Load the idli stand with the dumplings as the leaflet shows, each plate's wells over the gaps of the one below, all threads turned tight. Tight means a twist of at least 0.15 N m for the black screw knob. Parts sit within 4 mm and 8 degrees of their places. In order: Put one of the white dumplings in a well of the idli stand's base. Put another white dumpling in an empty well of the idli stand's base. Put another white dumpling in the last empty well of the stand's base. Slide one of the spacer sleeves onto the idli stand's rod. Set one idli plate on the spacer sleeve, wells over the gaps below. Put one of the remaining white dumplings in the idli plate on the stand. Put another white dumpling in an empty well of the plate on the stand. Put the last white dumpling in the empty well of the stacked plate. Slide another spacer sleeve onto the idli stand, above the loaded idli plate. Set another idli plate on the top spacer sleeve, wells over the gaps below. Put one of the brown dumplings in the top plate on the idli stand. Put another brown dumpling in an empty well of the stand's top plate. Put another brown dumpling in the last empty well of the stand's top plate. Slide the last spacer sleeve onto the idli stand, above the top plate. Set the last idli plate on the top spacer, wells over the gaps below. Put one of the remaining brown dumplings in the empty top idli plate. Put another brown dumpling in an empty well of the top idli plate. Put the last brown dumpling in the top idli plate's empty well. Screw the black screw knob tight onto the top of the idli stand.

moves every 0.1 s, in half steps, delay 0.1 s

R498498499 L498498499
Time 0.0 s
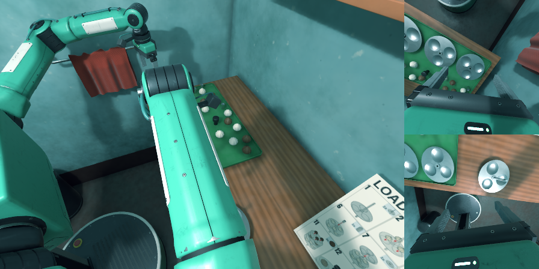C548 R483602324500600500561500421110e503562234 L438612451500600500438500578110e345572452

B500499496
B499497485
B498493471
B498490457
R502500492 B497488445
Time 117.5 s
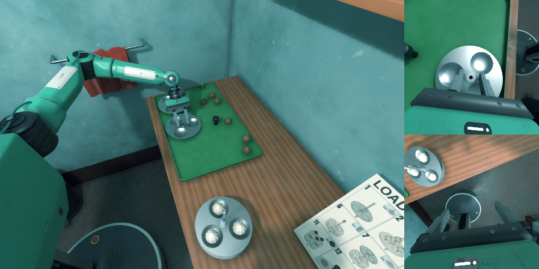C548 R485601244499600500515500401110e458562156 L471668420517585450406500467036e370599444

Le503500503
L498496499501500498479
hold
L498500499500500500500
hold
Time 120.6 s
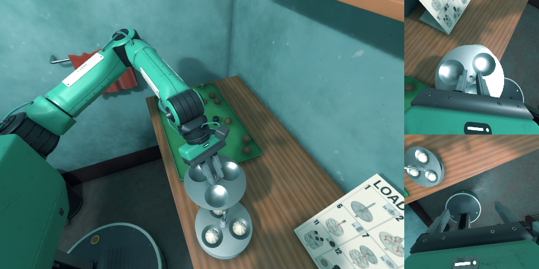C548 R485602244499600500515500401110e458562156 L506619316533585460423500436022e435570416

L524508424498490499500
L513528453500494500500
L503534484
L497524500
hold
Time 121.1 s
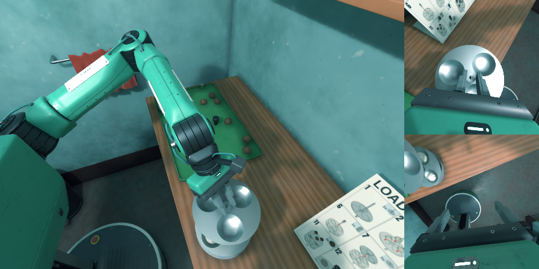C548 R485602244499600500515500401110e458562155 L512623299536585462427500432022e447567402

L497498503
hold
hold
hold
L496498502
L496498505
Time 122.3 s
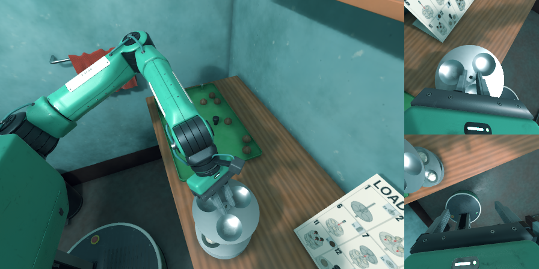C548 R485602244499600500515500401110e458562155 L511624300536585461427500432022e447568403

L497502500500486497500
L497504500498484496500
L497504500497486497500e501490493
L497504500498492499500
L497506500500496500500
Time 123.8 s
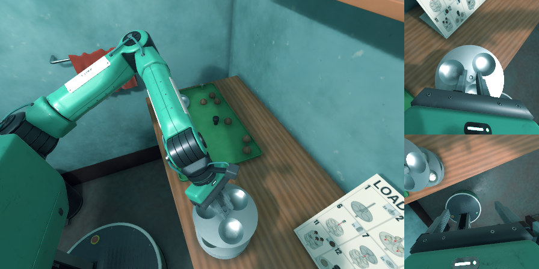C548 R485602244499600500515500401110e458562155 L511631299543584466437501422022e448567401

L497546500
L497540500
L497530500
L497522500e505510497
L497516500500500500511e504504495
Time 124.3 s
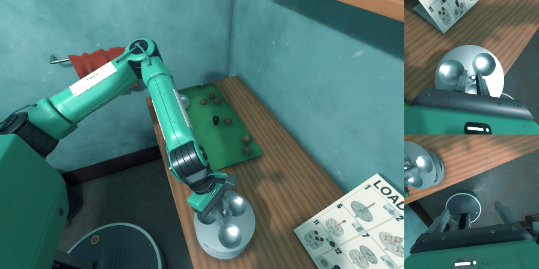C548 R485602244499600500515500401110e458562155 L511642299543584466437500422022e450573401

L499508502
hold
hold
L496496502
L483486512
L470472527501500498517
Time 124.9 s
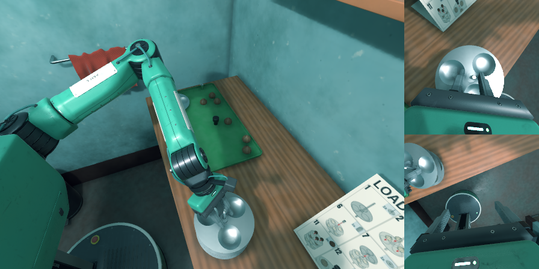C548 R485602244499600500515500401110e458562155 L511644299543584466437500422033e450574401

L461462550500506500500
L461464572500512500500
L490482588500514500500e439512567
L523504594500516503500e450526557
L543518593500516503500e464538543
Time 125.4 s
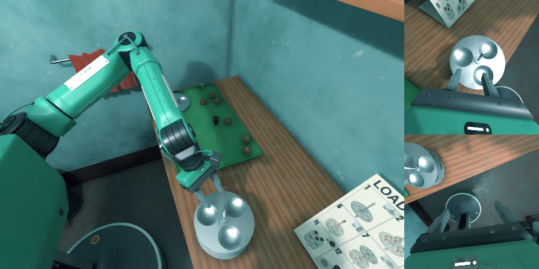C548 R484601244499600500515500401110e458562155 L504637315541584463432501427050e437572415

L549524588500514500500e474538531
L551524586500512500500
L551522589500512500500
L551524589500514500500
L551526589502514501500
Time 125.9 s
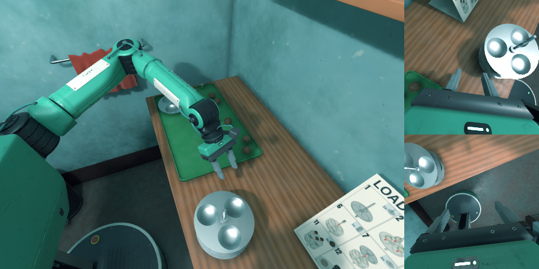C548 R485602244499600500515500401110e458562155 L518643339535584458423500437050e430583424

L549524588502514501500
L550522586501514498500
L552522588501512498500
L550522586500512500500
L549524585500512500500e532522477
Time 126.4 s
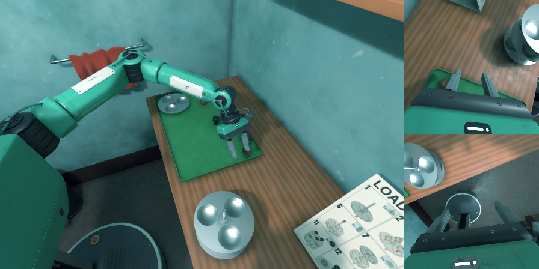C548 R485602244499600500515500401110e458562155 L533650364528585455415500447050e431592425

L545524577501512498500e539522472
L529526553501508498500
L512530526
L504520508
L500504500503500500500
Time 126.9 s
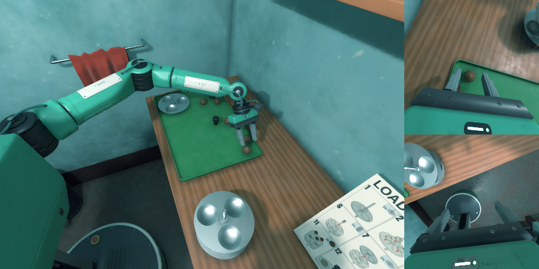C548 R485602244499600500515500401110e458562155 L543658381524584452411499455050e437599420

hold
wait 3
L498498499
hold
hold
L498514496
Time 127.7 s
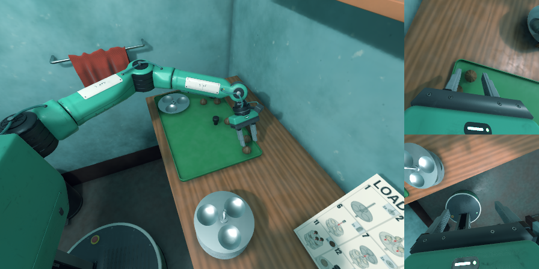C548 R485602244499600500515500401110e458562155 L543659381524585453411500455050e437599420

L497528495
L497534495
L497534497
L496532499
L497524500
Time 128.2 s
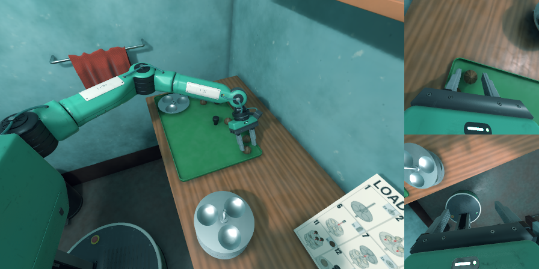C548 R485602244499600500515500401110e458562155 L543666380524585453411500455050e438602419

L498512499
L498502499
hold
L497496500500500500497
hold
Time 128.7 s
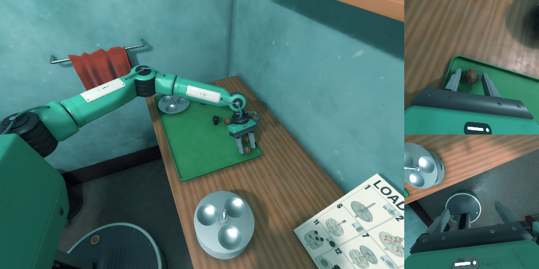C548 R485602244499600500515500401110e458562155 L543670380524585453411500455050e438604419

L498498499500500500497
L498498499
L498498499500500500497
hold
L497498500500500500497
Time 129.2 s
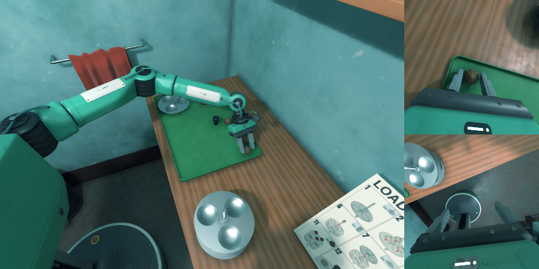C548 R485602244499600500515500401110e458562155 L543670380524585453411500455041e438604419

hold
hold
L498498499500500500497
hold
hold
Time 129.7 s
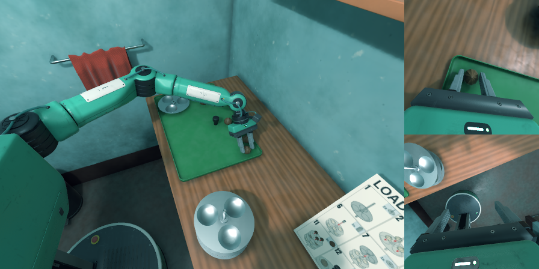C548 R485602244499600500515500401110e458562155 L543670380524585453411500455038e438604419

L498486499501500498497
L498464499
L493438489498504499500
L487420471500512500497
L479422446500518500500e509464492
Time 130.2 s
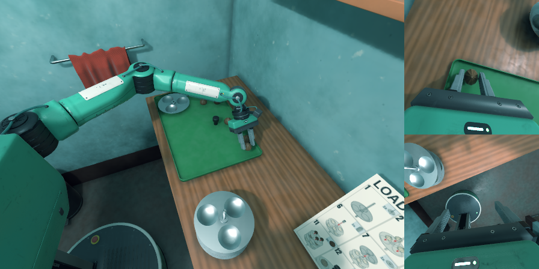C548 R485602244499600500515500401110e458562155 L542661379523585452410500457035e437601420

L472440422500522500500e510470491
L466458407500522500500e512480489
L464464402500520500497e513484487
L463466404499520502500e517482483
L464466402499520502500
